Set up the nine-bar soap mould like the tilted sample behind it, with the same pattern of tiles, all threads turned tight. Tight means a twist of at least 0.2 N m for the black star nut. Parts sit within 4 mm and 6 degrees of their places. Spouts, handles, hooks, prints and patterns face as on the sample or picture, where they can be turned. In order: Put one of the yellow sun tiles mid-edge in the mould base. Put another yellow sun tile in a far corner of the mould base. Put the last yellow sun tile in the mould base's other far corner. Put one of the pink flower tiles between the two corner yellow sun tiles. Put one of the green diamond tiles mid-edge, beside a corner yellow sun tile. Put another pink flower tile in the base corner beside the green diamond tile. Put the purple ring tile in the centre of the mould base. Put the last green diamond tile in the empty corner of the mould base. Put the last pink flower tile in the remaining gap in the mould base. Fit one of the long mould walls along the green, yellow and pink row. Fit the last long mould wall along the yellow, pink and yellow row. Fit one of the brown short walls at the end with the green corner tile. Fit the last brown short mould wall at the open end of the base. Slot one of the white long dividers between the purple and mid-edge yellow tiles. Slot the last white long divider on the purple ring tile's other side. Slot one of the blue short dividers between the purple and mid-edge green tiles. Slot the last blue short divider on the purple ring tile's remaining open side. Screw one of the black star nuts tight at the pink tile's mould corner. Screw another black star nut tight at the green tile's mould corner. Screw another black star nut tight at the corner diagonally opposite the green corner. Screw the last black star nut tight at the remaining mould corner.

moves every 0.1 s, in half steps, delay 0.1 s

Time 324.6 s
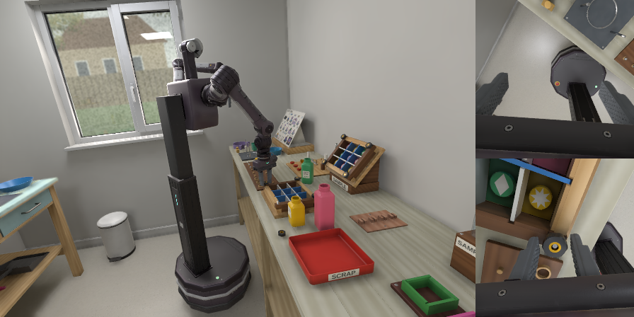C517 R523623527501600500421500439037e487495495 L472539720500600500562500422110e398459710

R497498501500392500500
R498500499500392500500e519488507
R498500499500394500500
R497498501500394500500e516490508
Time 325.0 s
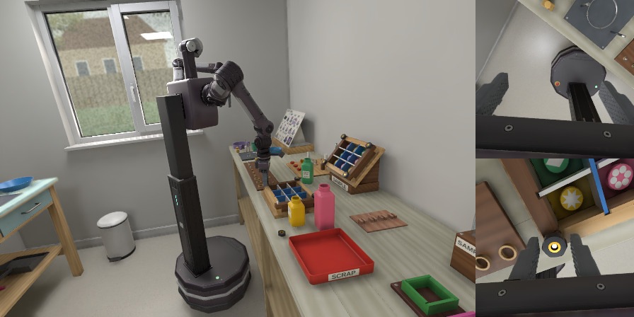C517 R523623527500600500490500401037e491492497 L472540720500600500562500422110e398458711

R497498501500392500500
R497498501500392500500
R497498501500392500500e515492505
R498498499502392501500
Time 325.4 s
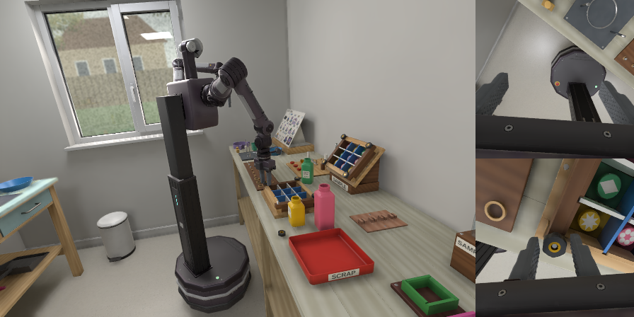C517 R523623527500600500566500425037e495489499 L472539720500600500562500422110e398459710

R498498499502394501500
R496500498500392500500e513492506
R497500501500400500480
R497498501500438500500
